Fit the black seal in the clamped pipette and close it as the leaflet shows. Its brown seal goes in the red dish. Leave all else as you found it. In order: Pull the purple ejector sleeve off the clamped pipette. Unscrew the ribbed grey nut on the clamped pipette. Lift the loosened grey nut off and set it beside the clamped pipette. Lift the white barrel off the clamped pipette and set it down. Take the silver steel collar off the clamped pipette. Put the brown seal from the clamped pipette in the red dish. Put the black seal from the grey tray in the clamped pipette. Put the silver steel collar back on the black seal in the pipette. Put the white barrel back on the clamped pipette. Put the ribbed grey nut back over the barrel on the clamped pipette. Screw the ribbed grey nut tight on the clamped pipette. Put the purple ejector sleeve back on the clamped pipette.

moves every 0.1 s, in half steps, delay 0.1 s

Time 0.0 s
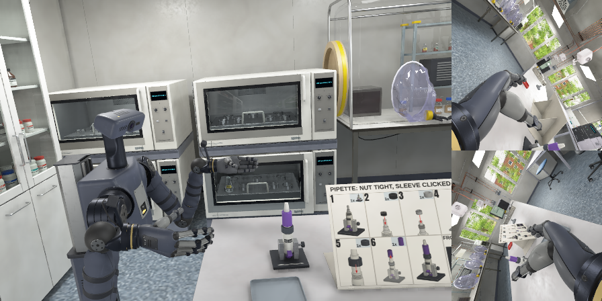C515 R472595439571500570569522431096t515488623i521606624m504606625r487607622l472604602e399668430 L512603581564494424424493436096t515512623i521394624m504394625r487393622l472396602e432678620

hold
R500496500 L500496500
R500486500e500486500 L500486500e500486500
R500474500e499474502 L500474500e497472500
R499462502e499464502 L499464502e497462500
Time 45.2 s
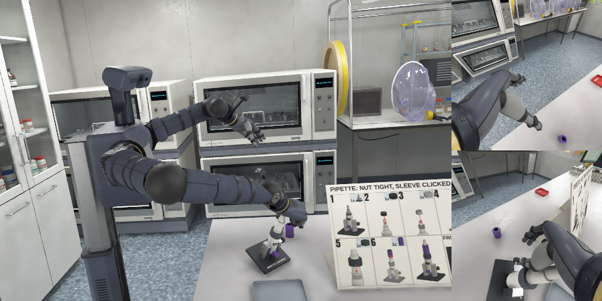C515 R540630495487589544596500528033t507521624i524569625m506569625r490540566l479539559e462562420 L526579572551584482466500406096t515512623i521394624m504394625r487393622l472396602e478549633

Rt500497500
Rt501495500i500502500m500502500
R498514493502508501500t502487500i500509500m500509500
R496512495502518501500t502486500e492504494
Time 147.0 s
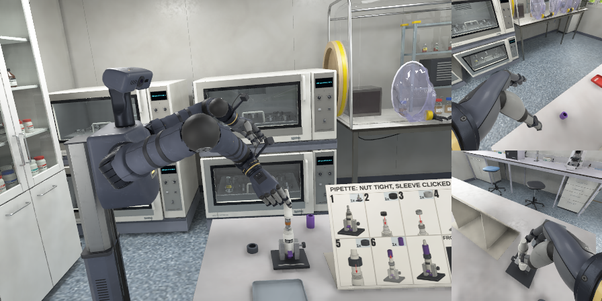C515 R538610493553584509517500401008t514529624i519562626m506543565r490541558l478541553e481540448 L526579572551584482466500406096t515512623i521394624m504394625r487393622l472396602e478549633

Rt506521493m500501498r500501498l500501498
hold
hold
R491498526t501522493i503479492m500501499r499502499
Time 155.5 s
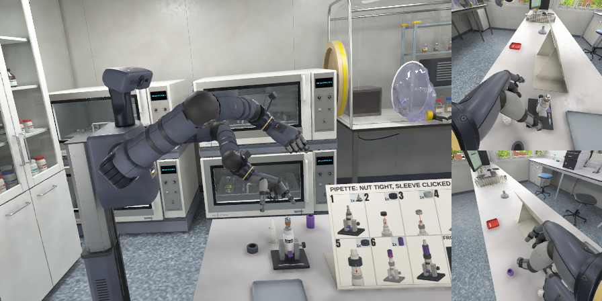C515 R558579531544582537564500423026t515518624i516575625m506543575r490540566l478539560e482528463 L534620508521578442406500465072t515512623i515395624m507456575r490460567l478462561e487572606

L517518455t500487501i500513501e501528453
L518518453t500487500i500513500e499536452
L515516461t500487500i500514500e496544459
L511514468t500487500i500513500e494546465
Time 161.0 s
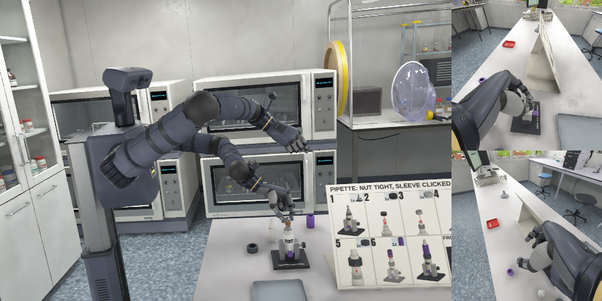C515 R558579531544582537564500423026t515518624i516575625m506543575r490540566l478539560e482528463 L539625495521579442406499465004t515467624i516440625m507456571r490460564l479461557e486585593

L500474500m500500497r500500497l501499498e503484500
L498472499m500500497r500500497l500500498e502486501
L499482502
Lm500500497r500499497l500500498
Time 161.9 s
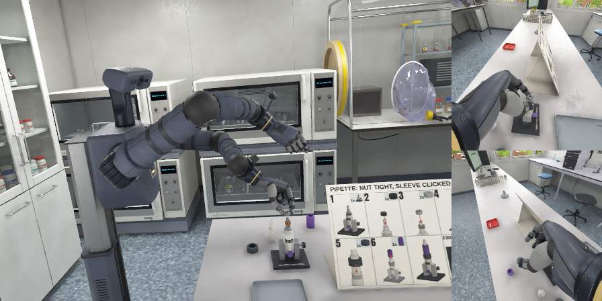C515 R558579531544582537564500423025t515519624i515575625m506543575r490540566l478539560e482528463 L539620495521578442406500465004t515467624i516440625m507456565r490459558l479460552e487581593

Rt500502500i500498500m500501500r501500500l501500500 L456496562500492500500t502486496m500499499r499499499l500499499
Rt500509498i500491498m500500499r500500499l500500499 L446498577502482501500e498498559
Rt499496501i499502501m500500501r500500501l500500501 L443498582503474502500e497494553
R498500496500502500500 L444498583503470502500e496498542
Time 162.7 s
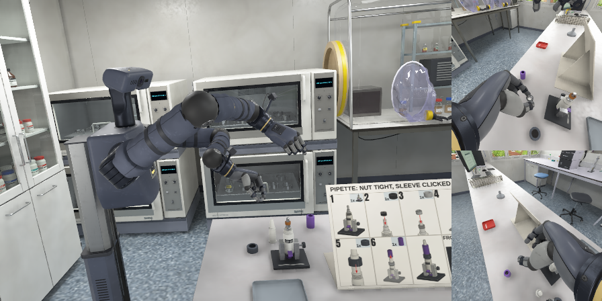C515 R555579524546582534559500419019t515522625i515571626m506543574r490541566l479539560e479527457 L519619530538580454424499435005t515468624i516440625m507455562r490458556l478458551e485582616

R461514413499528502500 L490490596505466504500e489498544
R460524417499528502500 L505490596503466502500e487496550
R457542427498526503500 L517488596503468502500e484496551
R455556441499524504500 L526486595503470502500e483490550
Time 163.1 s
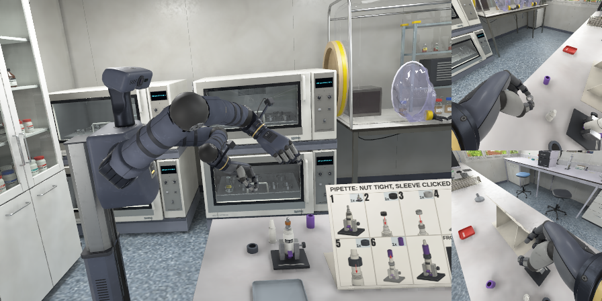C515 R547584505551582524541501409020t515522625i515571626m506543574r490541566l479539560e474528447 L518617551547582466443499418005t515468624i516440625m507455562r490458556l478458551e482581627

R455570456499520502500 L528486592502470504500e481488551
R455580466499516502500 L531484591503470502500e481492545
R457586477499514502500 L530484590503470502500e480490543
R459588484499514502500 L526488585502472501500e480492540
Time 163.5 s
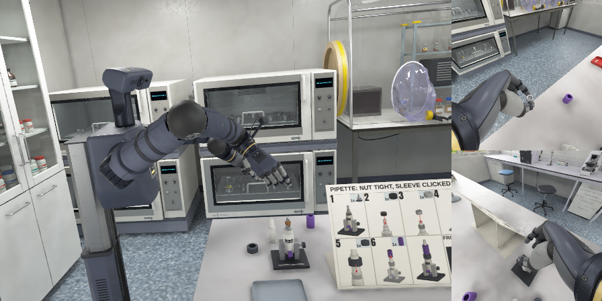C515 R537600495553583516528501404020t515522625i515571626m506543574r490541566l479539560e475534444 L525613572551583479463500407005t515468624i516440625m507455562r490458556l478458551e478579638

R460588487499514502500 L522490567502478501500t502485495i502514495r500499500e484492531
R461582488499512502500 L517492548502484501500
R468566489502510501500 L509494524
R477546490502508501500 L502498507
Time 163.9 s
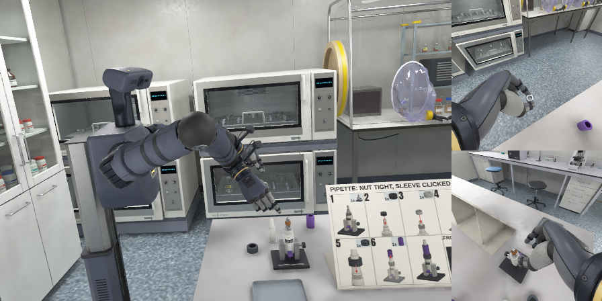C515 R528618492554584510519500402020t515522625i515571626m506543574r490541566l479539560e481542446 L529611586553584487477500403005t516467624i516440625m507455562r490457556l478458551e475578643

R488524496
hold
hold
hold
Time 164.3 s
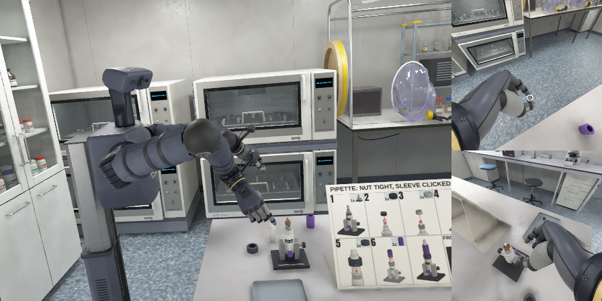C515 R526623491554584509516501401020t515522625i515571626m506543574r490541566l479539560e482544447 L530611586553584487477500403005t516467624i516440625m507455562r490457556l478458551e475578643

hold
R520508503e506514502
R539516505e512530501
R544518505e512526504
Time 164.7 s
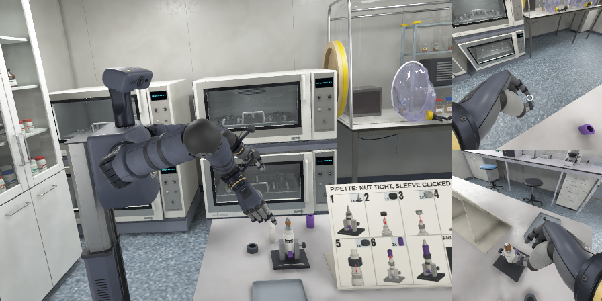C515 R528623492554584509516501401020t515522625i515571626m506543574r490541566l479539560e482545447 L529611586553584488477500403005t516467624i516440625m507455562r490457556l478458551e475578643

R541516506e512516511
R534514505
R526510505
R515504504
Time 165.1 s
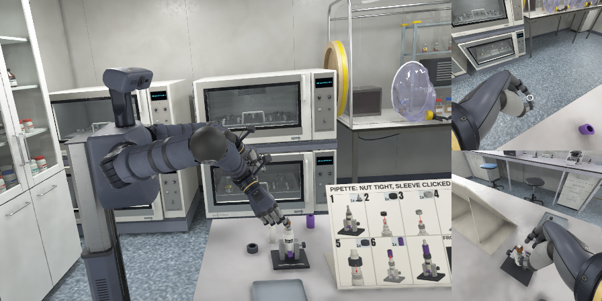C515 R537627493554584509516501401020t515522625i515571626m506543574r490541566l479539560e485549449 L530611586553584488477500403005t516467624i516440625m507455562r490457556l478458551e475578643

hold
hold
R498500499
hold
hold
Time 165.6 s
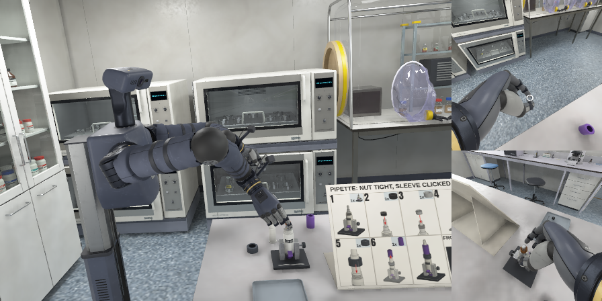C515 R539628493554584509516501401020t515522625i515571626m506543574r490541566l479539560e486550450 L530611586553584487477500403005t516467624i516440625m507455562r490457556l478458551e475578643

R500502500
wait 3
Rt500506500i500494500
hold
Rt500506500i500493500
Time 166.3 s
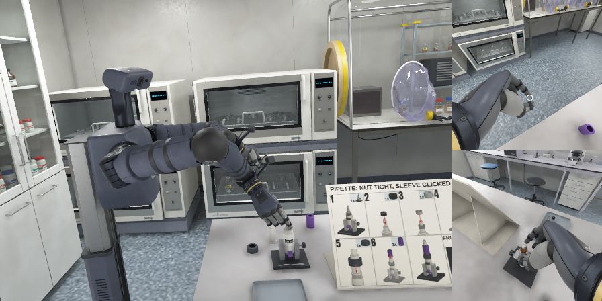C515 R539628493554584509516501401018t515523625i515570626m506543574r490541566l479539560e486550450 L530611586553584487477500403005t516467624i516440625m507455562r490457556l478458551e475578643

Rt500505500i500493500
Rt500504500i500493500
Rt500504500i501493500
Ri501495499
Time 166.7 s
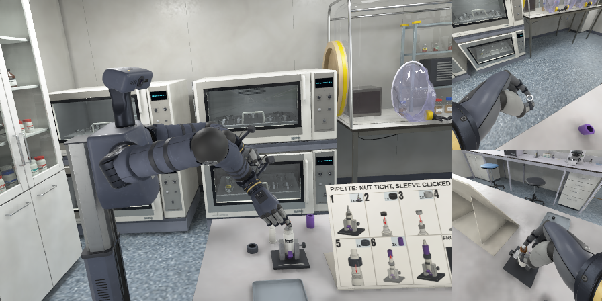C515 R539628493554584509516501401007t515530625i515561626m506543574r490541566l479539560e486550450 L530611586553584487477500403005t516467624i516440625m507455562r490457556l478458551e475578643

Rt501509497i502491496m500500499r500500498l500500499
Rt501515495i502485494m500500497r500500497l501500497
Rt502517494i503484494
R499494502m500500497r500500497l501501497
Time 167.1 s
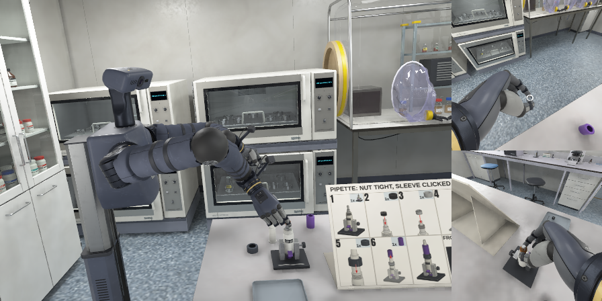C515 R539628493554584509516501401005t515531624i516559625m506543573r490541564l479539558e486550450 L530611586553584488477500403005t516467624i516440625m507455562r490457556l478458551e475578643

R499482502m500500497r500500497
R500468500i502484494m500500497l500500498
R498460499m500500497r500500497l500500498
R498466499
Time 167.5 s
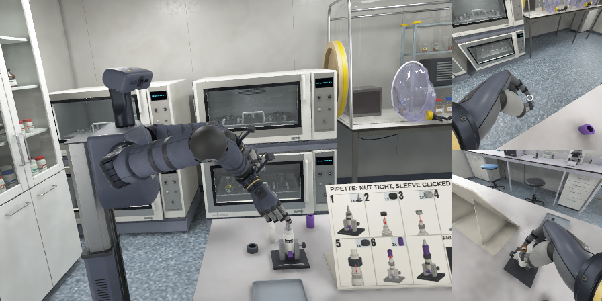C515 R539625493554584509516501401004t515532624i517560626m506544569r490540561l479540555e485548449 L530611586553584487477500403005t516467624i516440625m507455562r490457556l478458551e475578643

R500484500m500500497r500501497l500501498
hold
Rm500500497r500501498l500501498
hold
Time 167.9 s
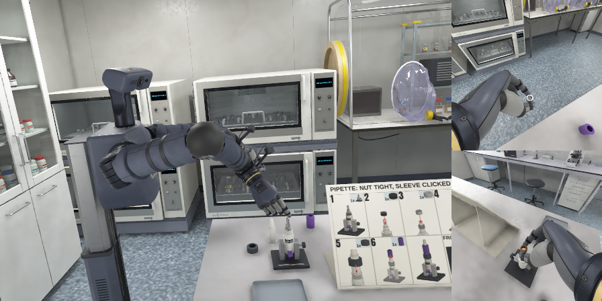C515 R539620493554584509516501401004t515532624i517560626m507544565r490541558l479541553e483546448 L530611586553584487477500403005t516467624i516440625m507455562r490457556l478458551e475578643

R487498500 L485496496e502482497
R468494499m500501499r499501499l500501499 L462488491e503452500
R454480498e494496495 L444482488e503436500
R451460498e482476487 L442482486e502436494
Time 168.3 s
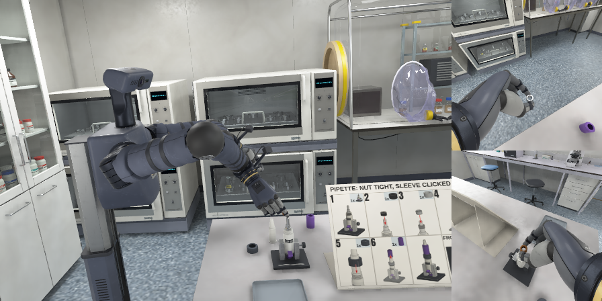C515 R536620493554584509516501401004t515532624i517560626m507544564r490542557l478541551e483545447 L526610585553584488477500403005t516467624i516440625m507455562r490457556l478458551e475573643

R458452499 L457488490e501454496
R473456499 L482494497e500478497
R486470502 L497498500
hold
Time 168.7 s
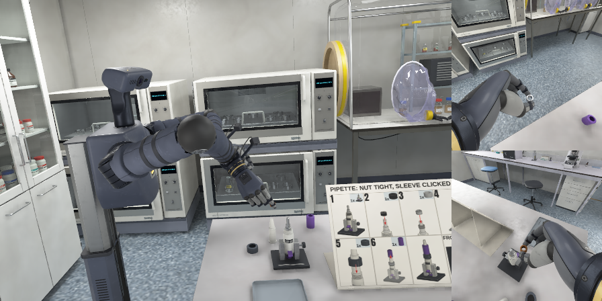C515 R527610493554584510516501401005t515532624i517560626m507545563r490542556l478542551e479540444 L517607583554583488477500403005t516467624i516440625m507455562r490457556l478458551e476563642

R500498500
hold
hold
Rt503515495m500501499r500501499 B500500501
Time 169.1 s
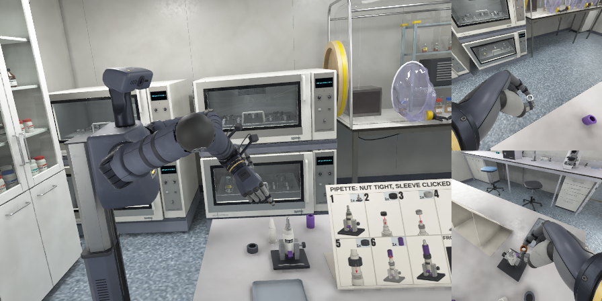C515 R526609493554584509516501401005t515532624i517560626m507545563r490542556l478542551e478539444 L517607584553584488477500403005t516467624i516440625m507455562r490457556l478458551e476563642

B500500505
B500500512
B500500519
B500500524
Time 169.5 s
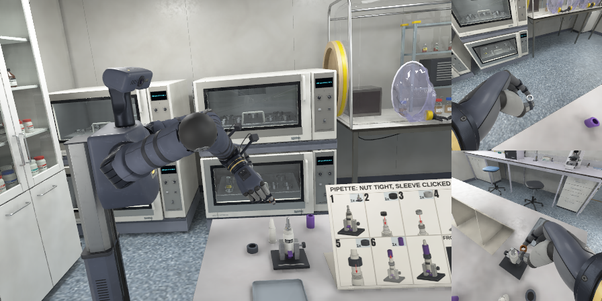C515 R527609496553584511518501402005t517532624i517560626m507546562r490543556l478542551e480539445 L516607586553584489479500402005t516467624i516440625m507455562r490457556l478458551e474563643

R499500504 L499500502500498500500 B500500529
R500500503 L499500502 B500500535
B500500541
B500500546
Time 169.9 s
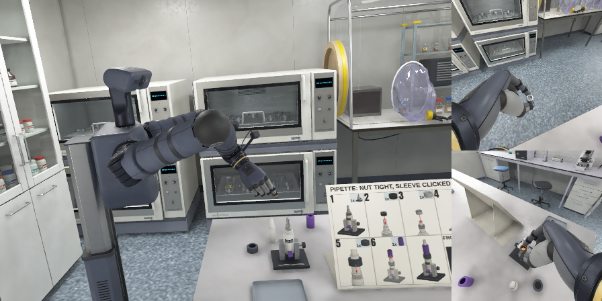C515 R532609512552584517530501404005t517532624i517560626m507546562r490543556l478542551e491539457 L510608600554584496491500400005t516467624i516440625m507455562r490457556l478458551e461563652

R499498502t500515495 L499500502 B500500551
B500500556
B500500560
R499500502 L499500502 B500500564
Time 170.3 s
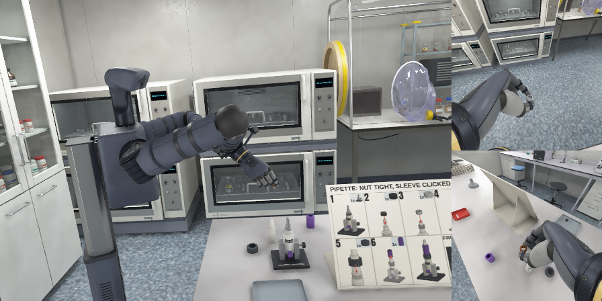C515 R534609536548584525545501411005t517532624i517560626m507546562r490543556l478542551e504539475 L498608619554584505508500400005t516467624i516440625m507455562r490457556l478458551e441563662

B500500567
B501500571
B501500574
R499500502 B500500577
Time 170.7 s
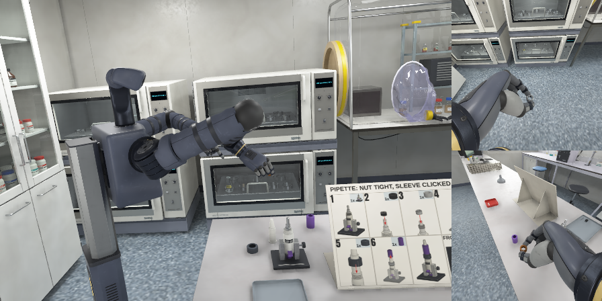C515 R533609567542584535563501423005t517532624i517560626m507546562r490543556l478542551e516539501 L479608641552584516530500404005t516467624i516440625m507455562r490457556l478458551e414563670

B500500579
L496498499 B500500581
B500500583
R500498500500498500500 B500500584
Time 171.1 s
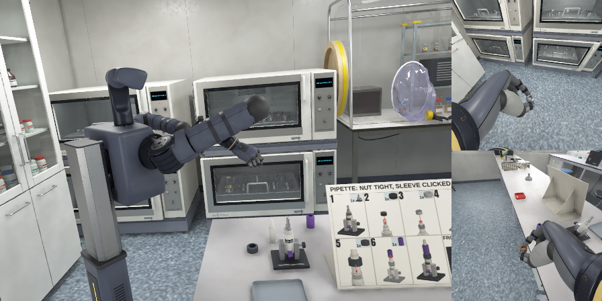C515 R522609601532584544581501441005t517532624i517560626m507546562r490543556l478542551e522539532 L452608659546584529552500415005t516467624i516440625m507455562r490457556l478458551e382563672

B500500584
B500500584
B500500584
B500500584
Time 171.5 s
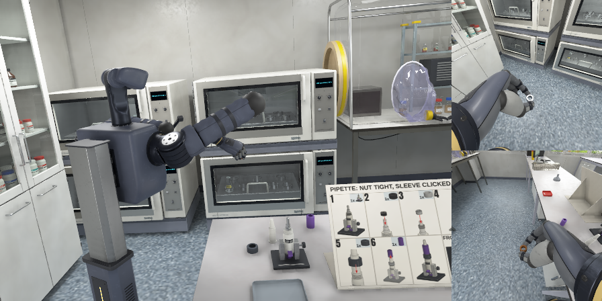C515 R502609632519584551593501464005t517532624i517560626m507546562r490543556l478542551e520539566 L420608670537584540572500431005t516467624i516440625m507455562r490457556l478458551e349563664

B500500582
B500500580
B501500578
B501500576
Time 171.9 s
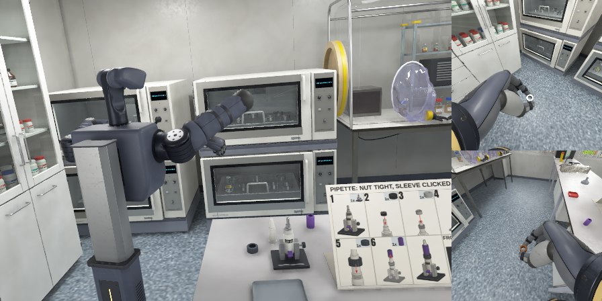C515 R477609657506584554599501488005t517532624i517560626m507546562r490543556l478542551e511539597 L387608673527584548587500451005t516467624i516440625m507455562r490457556l478458551e320563650

B500500573
L500500500 B500500570
B500500566
B500500562
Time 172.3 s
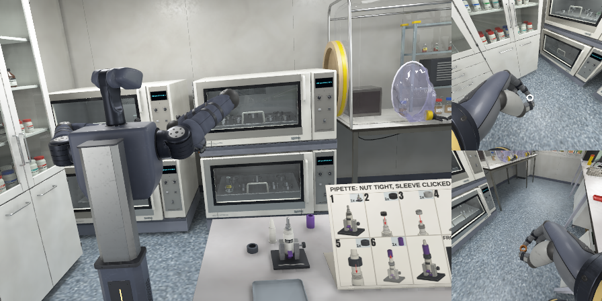C515 R450609672494584554599501510005t517532624i517560626m507546562r490543556l478542551e496539621 L359608669516584552596500471005t516467624i516440625m507455562r490457556l478458551e298563632

R501500498 B500500557
L503500500 B500500553
B500500548
B500500543
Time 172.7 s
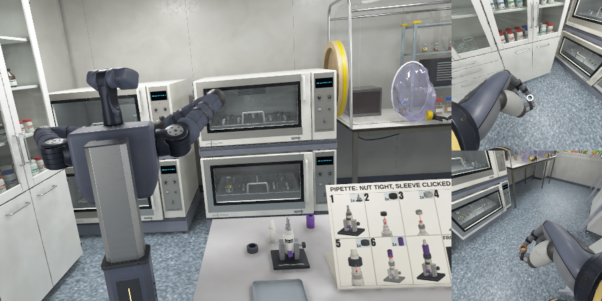C515 R430609679486584553597501525005t517532624i517560626m507546562r490543556l478542551e485539633 L341608663508584554599500485005t516467624i516440625m507455562r490457556l478458551e287563619

R503500500 B500500537
B500500532
L502498501 B500500526
B500500520
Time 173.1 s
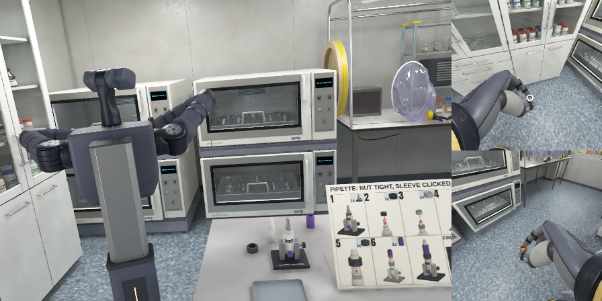C515 R414609682480584551593501536005t517532624i517560626m507546562r490543556l478542551e472539645 L327608656501584555600500497005t516467624i516440625m507455562r490457556l478458551e278563604

B500500514
R503500500500502500500 L503500500 B500500509
Rt500514496i502483494 B501500503
R501500498 B503500497
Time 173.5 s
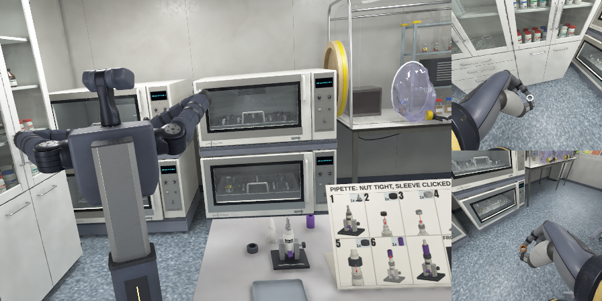C515 R410609683479584550593501538005t517532624i517559626m507546562r490543556l478542551e468539648 L324607654500584555600500500005t516467624i516440625m507455562r490457556l478458551e276563600

L502500501 B506500491
B511500486
B515499481
B519499476
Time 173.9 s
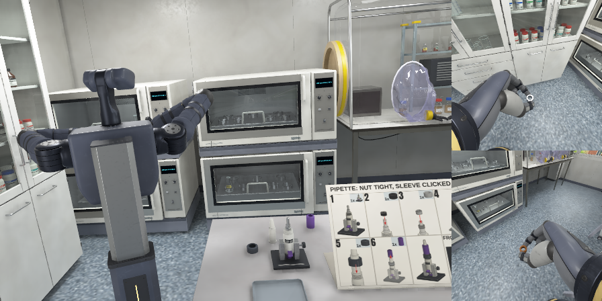C515 R413609685480584551594501535006t516531624i516559625m507545562r490543556l478542551e470539648 L326607659501584555600500497005t516467624i516440625m507455562r490457556l478458551e277563606

B523499473
R502500501 B527499469
R502500501t500516495i502485494 L502500501500502500500 B531499464
B535499459
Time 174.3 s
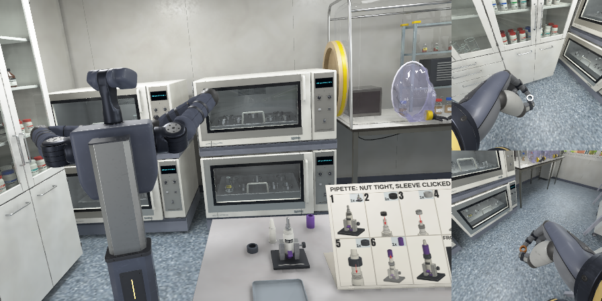C515 R424609693485584552597501526006t516531624i516559625m507545562r490543556l478542551e476539651 L335607675506584554599500488005t516467624i516440625m507455562r490457556l478458551e280563625

B538498454
B541498449
L503500502 B545498447
R503500500 B548497443
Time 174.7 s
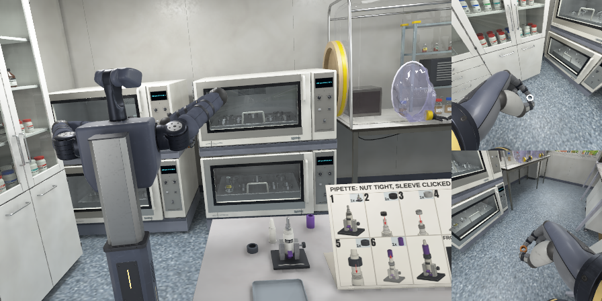C515 R444609706494584554600501510005t515532624i516559625m507545562r490543556l478542551e490539655 L353607703516584552596500471005t516467624i516440625m507455562r490457556l478458551e292563665

B551497438
B553497436
B556496433
R503500500 L503500500 B559496429
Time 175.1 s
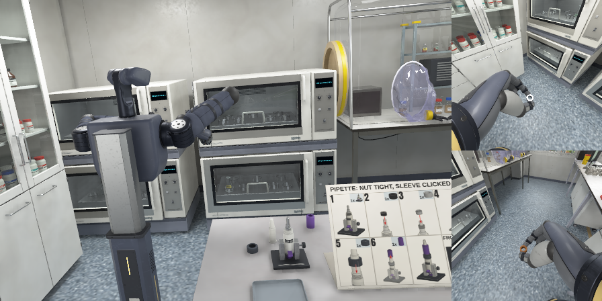C515 R467609714504584554600501492005t515532624i516559625m507545562r490543556l478542551e502539656 L377608727525584549589500454005t516467624i516440625m507455562r490457556l478458551e307563695

B561496428
B562495425
B564495422
B566495422
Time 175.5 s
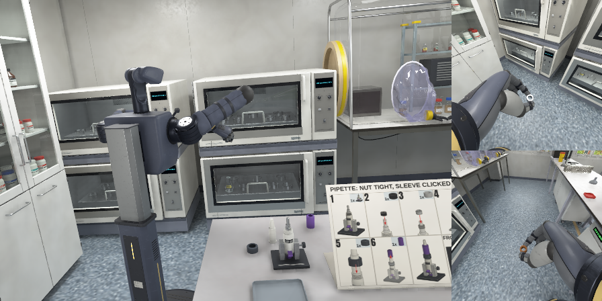C515 R504609719518584551594501466005t515532624i516559625m507545562r490543556l478542551e524539653 L420608755537584541574500433005t516467624i516440625m507455562r490457556l478458551e349563747

B567495420
B568494418
B569494417
B569494418
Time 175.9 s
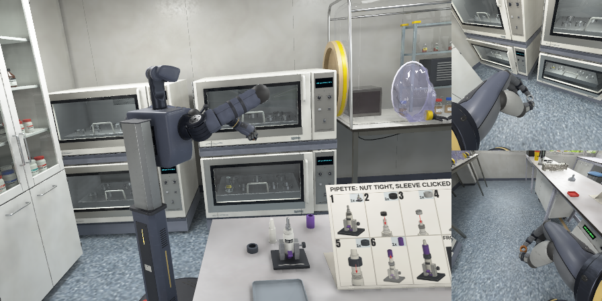C515 R535609716529584546584501446005t515532624i516559625m507545562r490543556l478542551e538539648 L462608770545584531557500418005t516467624i516440625m507455562r490457556l478458551e384563774

B569494417
R501500496 B569494417
B569494418
B569494418
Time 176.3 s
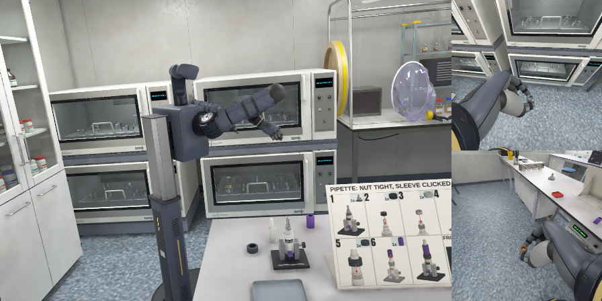C515 R574609701541584536565501424005t515532624i516559625m507545562r490543556l478542551e558540634 L519608774552584517531500405005t516467624i516440625m507455562r490457556l478458551e454563802

B568494419
B567494421
R500500497 B566494423
B565494425
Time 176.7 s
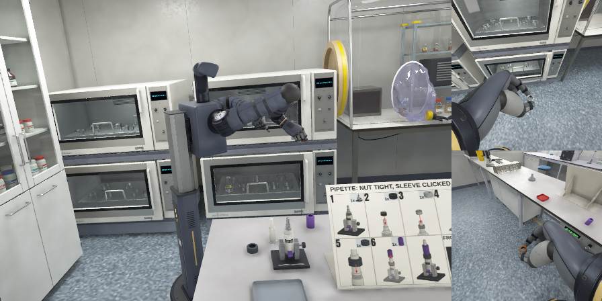C515 R603609679549584524543501410005t515532624i516559625m507545562r490543556l478542551e570540618 L569608763554584503505500400005t516467624i516440625m507455562r490457556l478458551e513563808

B563495428
B560495431
B558495433
B557496437
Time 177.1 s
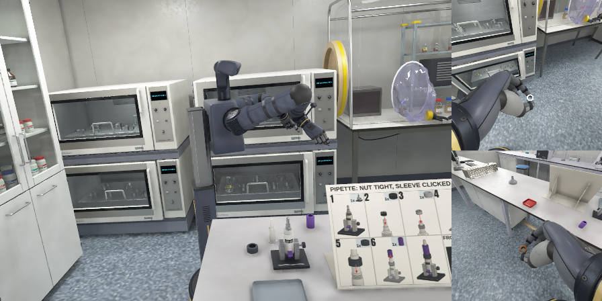C515 R621609656553584513524501403005t515532624i516559625m507545562r490543556l478542551e576540605 L606608746554584492484500401005t516467624i516440625m507455562r490457556l478458551e553563802

B554496441
B551497443
B548497447
R497498500 B545498451
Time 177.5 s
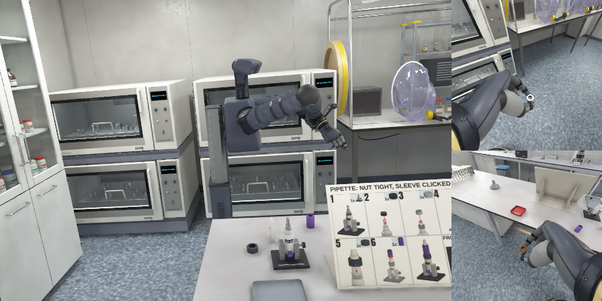C515 R636609628554584501501501400005t515532624i516559625m507545562r490543556l478542551e581540587 L640608719551584480463500407005t516467624i516440625m507455562r490457556l478458551e608563783

B542498455
B538498458
B535499462
L497498500 B532499468
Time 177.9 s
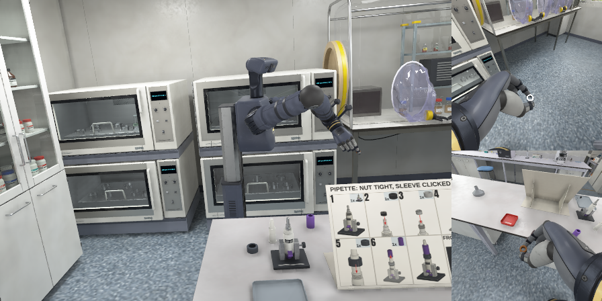C515 R641609610554584494488501401005t515532624i516559625m507545562r490543556l478542551e581539578 L658608699547584473451500413005t516467624i516440625m507455562r490457556l478458551e631563769

R499498502 L498498503 B528499471
Rt502516495i503485495 B524499475
B520500480
R498498503 B516500485
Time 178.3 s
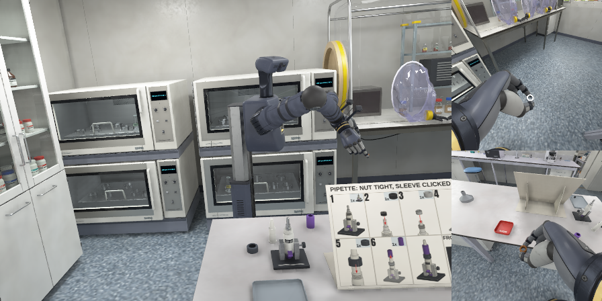C515 R644609596553584489478501402005t515532624i516559626m507545562r490543556l478542551e581539569 L669608684545584469442500418005t516467624i516440625m507455562r490457556l478458551e651563755

R499498504 L498498503 B512500487
B508500490
hold
hold
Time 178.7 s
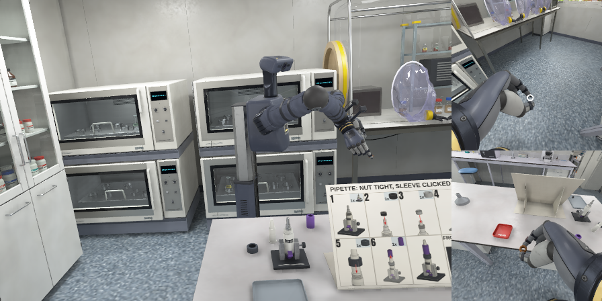C515 R646609592553584487475501403005t515532624i517559626m507545562r490543556l478542551e582539566 L674608678544584468440500420005t516467624i516440625m507455562r490457556l478458551e659563749

hold
hold
hold
hold
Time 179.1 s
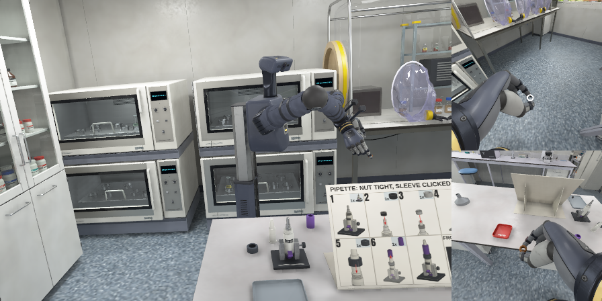C515 R645609592553584487475501403005t515532624i517559626m507545562r490543556l478542551e582539566 L673607678544584467440500420005t516467624i516440625m507455562r490457556l478458551e659563749

hold
L499500502
L499500502
hold
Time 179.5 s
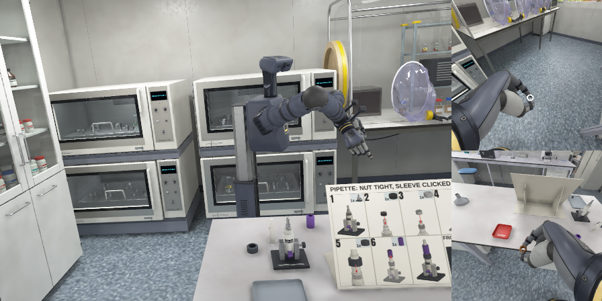C515 R645609592553584487475501403005t515532624i517559626m507545562r490543556l478542551e582539566 L673607678544584467440500420005t516467624i516440625m507455562r490457556l478458551e659563748

hold
R507508488500498500500t503514496i501487496 Lt502487496i502512496
R517520470500496500500t503513496i501488496 Lt502489496i501511496
R529534452500494503500t502511496i500489496 Lt502490497i501510497
